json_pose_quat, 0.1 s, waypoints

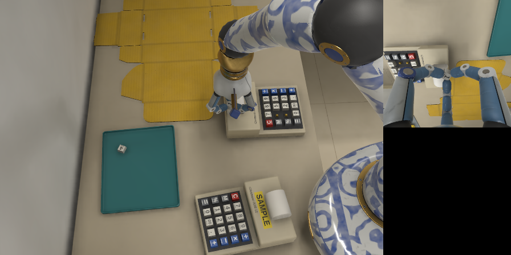R 375 -271 123, 2 -1 -100, 85 -53 2, 17, tips 0 -15 132, 14 8 133, -15 8 133. Base. Camera 454 247 974, 2 -48 -88, -100 4 -4
{"arm": {"position": [0.375, -0.271, 0.123], "rotation": [0.007, 0.874, 0.485, 0.006], "gripper": 0.017, "thumb": [0.000, -0.015, 0.132], "index": [0.014, 0.008, 0.133], "middle": [-0.015, 0.008, 0.133]}, "base": [0.000, 0.000, 0.000]}

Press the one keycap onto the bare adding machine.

{"arm": {"position": [0.315, -0.277, 0.124], "rotation": [0.002, 0.832, 0.554, 0.000], "gripper": 0.002, "thumb": [0.000, -0.012, 0.130], "index": [0.009, 0.005, 0.129], "middle": [-0.009, 0.006, 0.129]}}
